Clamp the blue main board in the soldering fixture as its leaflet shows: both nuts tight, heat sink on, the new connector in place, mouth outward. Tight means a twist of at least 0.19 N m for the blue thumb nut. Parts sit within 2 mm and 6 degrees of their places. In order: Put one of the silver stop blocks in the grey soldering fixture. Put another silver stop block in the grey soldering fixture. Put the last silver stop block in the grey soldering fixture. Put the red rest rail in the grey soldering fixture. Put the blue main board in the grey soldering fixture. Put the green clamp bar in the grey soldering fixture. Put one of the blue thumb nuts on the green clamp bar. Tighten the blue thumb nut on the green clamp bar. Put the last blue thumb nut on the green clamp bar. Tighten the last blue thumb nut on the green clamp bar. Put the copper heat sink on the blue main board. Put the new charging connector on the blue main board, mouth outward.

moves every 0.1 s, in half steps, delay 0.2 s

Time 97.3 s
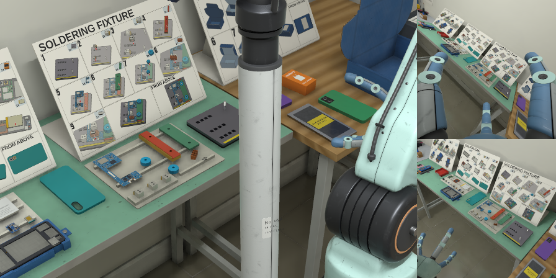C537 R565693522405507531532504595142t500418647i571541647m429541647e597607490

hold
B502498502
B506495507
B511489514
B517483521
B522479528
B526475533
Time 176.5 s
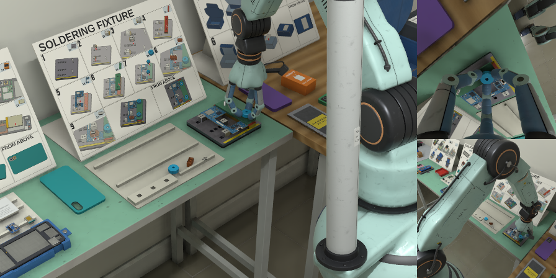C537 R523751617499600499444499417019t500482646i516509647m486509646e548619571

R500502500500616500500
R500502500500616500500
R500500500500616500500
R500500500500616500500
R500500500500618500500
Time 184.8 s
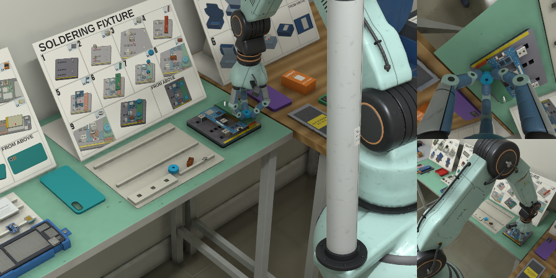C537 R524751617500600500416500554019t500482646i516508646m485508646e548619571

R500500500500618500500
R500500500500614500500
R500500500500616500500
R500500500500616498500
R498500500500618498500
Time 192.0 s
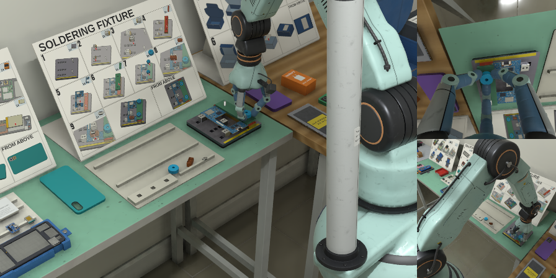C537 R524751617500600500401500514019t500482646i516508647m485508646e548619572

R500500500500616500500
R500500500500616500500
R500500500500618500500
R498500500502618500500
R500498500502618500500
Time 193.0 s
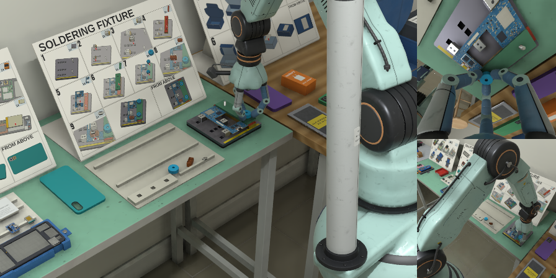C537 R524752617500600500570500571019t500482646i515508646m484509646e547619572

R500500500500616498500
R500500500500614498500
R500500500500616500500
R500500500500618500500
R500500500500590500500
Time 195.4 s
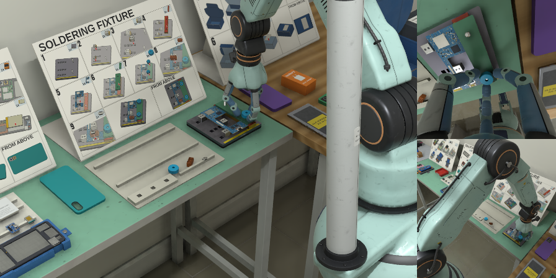C537 R523752617500600500600500507028t500478646i519511647m481511646e547619572

R500500500500384502500
R500500500500384500500
R500500500500382500500
R500500500500384500500
R500500500500384500500
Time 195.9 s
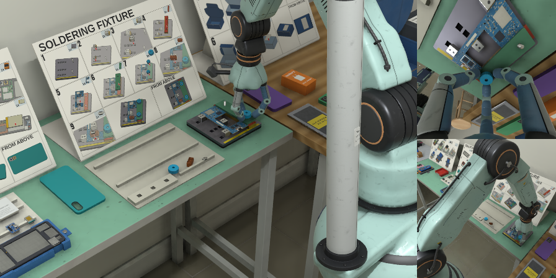C537 R523752617500600500527500596028t500478646i519511647m481511646e547619571

R500500500498384500500
R500500500498384500500
R500500500500384500500
R500500500500386500500
R500500500500386500500
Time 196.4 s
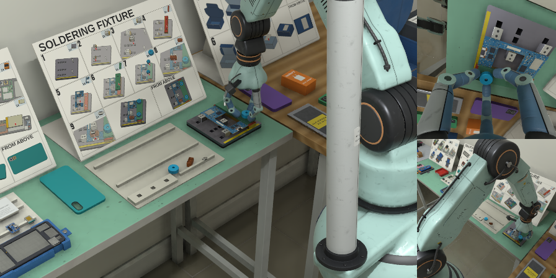C537 R523751617500600500426500567028t500478646i519511647m481511646e547619572

R500500500500386500500
R500500500500386500500
R500500500500384500500
R500500500500386500500
R500500500500386500500
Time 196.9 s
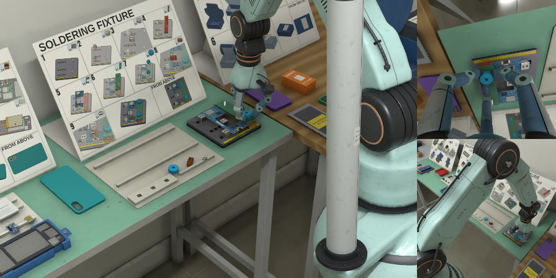C537 R523752617500600500403500474028t500478646i519511647m481511646e547619571

R500500500500384500500
R500500500498384500500
R500500500498384500500
R500500500500384500500
R500500500500410502500t500504500i495497500m504497500
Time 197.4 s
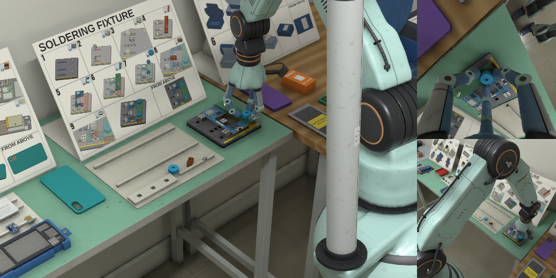C537 R523752617500600499479500402028t500478646i519511647m481511646e547619572

R500500500500460502500
Rt500504500
Rt500504500i499499499m502499500
R500500500500500500500t500502499i495497497m504498498
Rt500505497i491494495m508496496
Rt500508496i487492494m512493494
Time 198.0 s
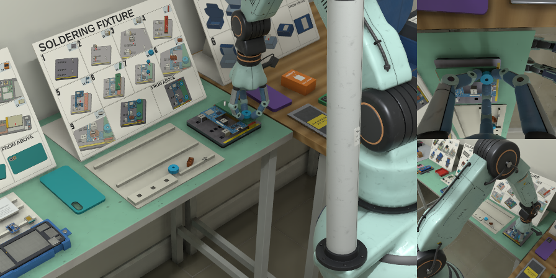C537 R524752617500600500520500402020t500482646i516509647m484509647e548619572

Rt500506497i489494495m510495495
Rt500505498i491495496m507496496
R500500500500526500500
R500500500500574498500
R500500500500606498500m507496497
R500500500500614500500
R500498500500616500500t500506497i490495495m509495496
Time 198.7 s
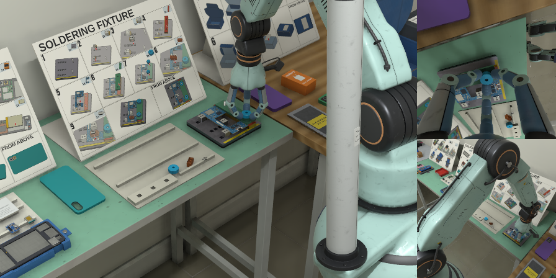C537 R524752617500600500472500404019t500482646i516509647m485509646e547619572

R500500500500618500500t500507497i488494495m510494495
R500500500500618500500t500508497
R500500500500616498500i488494494
R500500500500614498500m510494495
R500500500500616500500
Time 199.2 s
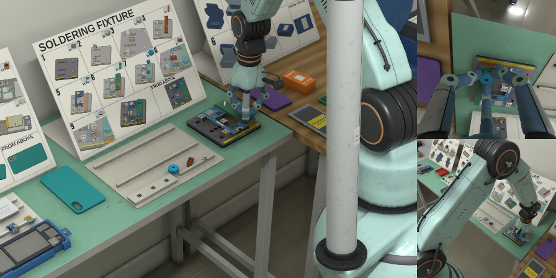C537 R524752617500600500402500481019t500482646i516509647m485509646e547619572

R500500500500616500500
R500500500500616500500
R500500500500618500500
R500500500500616500500
R500500500500616500500
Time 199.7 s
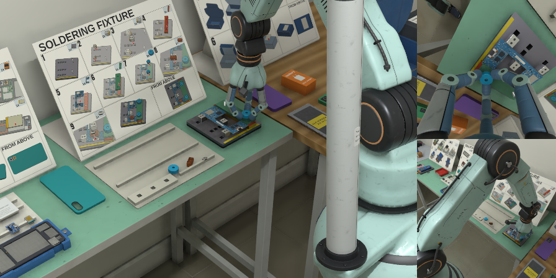C537 R524752617500600500439500579019t500482646i515508647m485508646e547619572

R500500500500616498500
R500500500500616498500
R500500500500616500500
R500500500502616500500
R500500500502616500500
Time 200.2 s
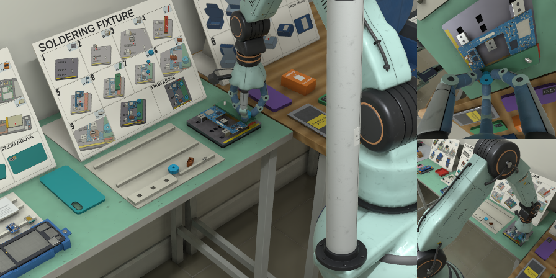C537 R524752617500600500544500590019t500482646i515509647m485508646e547620572

R500500500500616500500
R500500500500616500500
R498500500500618500500
R498500500500616500500
R500500500500614498500
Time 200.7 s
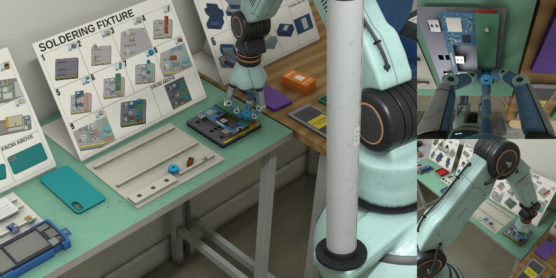C537 R524752617500600500600500500019t500482646i515509647m485509646e547619572

R500500500500618498500
R500500500500590500500
R500500500500542500500
R500500500500510500500t500506497i490496496m508494496
Rt500505498i492497497m507495497
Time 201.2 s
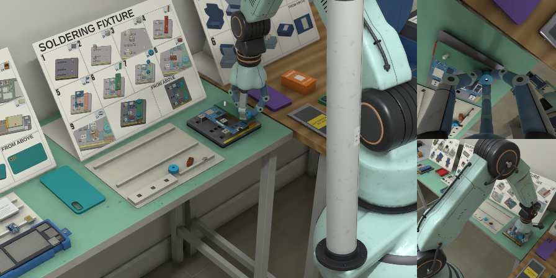C537 R524752617500600500567500425019t500482646i515509647m485509646e547620572

hold
Rt500503498i496498498m504498498
Rt500501500i500499500m501500500
Rt500498500i502501500m498501500
Rt500496500i503502500m497502500
R500500500
Rt500498500
Ri502501500
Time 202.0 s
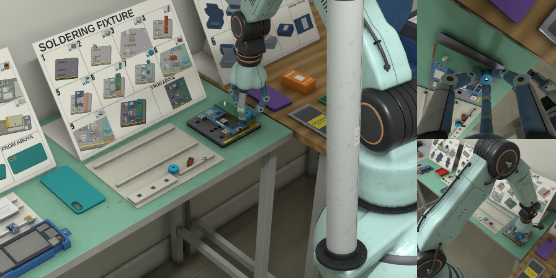C537 R524752617500600500566500425025t500479646i518510647m482510647e547619572

hold
R500500500500474500500
R500500500500426500500
R500500500500394500500
R500500500500386500500
R500500500500384500500
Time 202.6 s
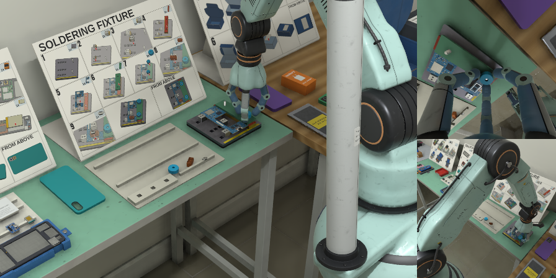C537 R524752617500600500589500454028t500478646i520512647m481511647e547620572

R500500500500382502500
R500500500500382502500
R500500500500382500500
R500500500500384500500
R500500500500384500500
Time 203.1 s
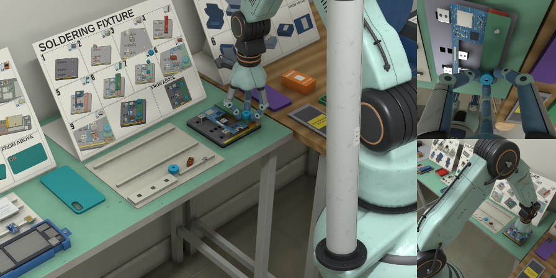C537 R524752617500600500581500559028t500478646i520512647m481511647e547619572

R500500500500382500500
R500500500498386500500
R500500500498384500500
R500500500500386500500
R500500500500382500500
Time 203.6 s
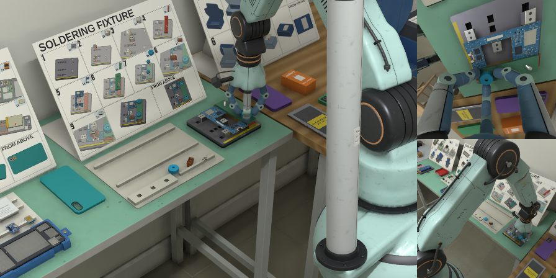C537 R524752617500600500474500596028t500478646i520512647m481511647e547620572

R500500500500382500500
R500500500500382500500
R500500500500384500500
R500500500500386500500
R500500500500382500500
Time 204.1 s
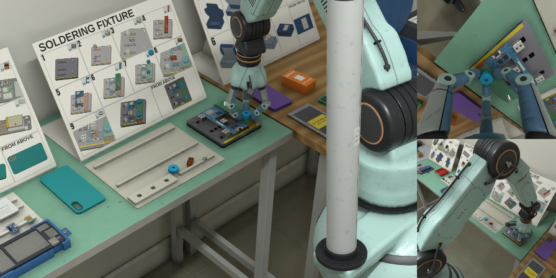C537 R524752617500600500404500530028t500478646i520512647m481511647e547619572

R500500500498384500500
R500500500498386500500
R500500500500384500500
R500500500500384502500
R500500500500386502500
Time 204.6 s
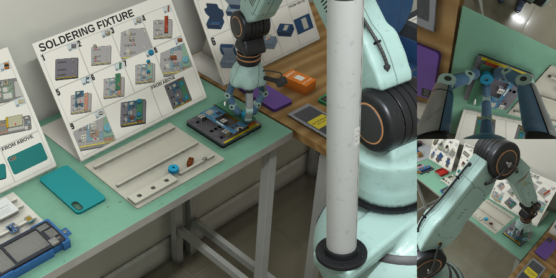C537 R524752617500600500440500420028t500478646i520512647m481511647e547620572

R500500500500384500500
R500500500500410500500t500504500i495497499m504498500
R500500500500456500500
Rt500504500i495497500m504498500
Rt500504500i496497500m505497500
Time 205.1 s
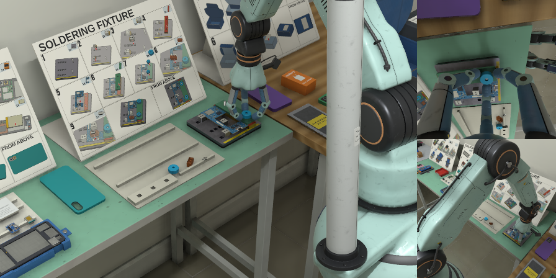C537 R524752617500600500519500402025t500480646i518511647m482510647e547620572

Rt500504498i494497497m507496497
Rt500509496i488493493m513493493
Rt500513493i483490489m518490488
Rm517490489
hold
R500498500500522500500
R500498500500562500500
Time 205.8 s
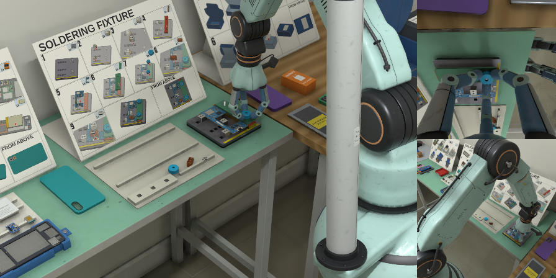C537 R524752617500600500520500402018t500483646i515509646m485509646e547620572

R500500500500588500500
R500500500500598500500
R500498500500598500500
R500498500500596498500
R500500500500598498500
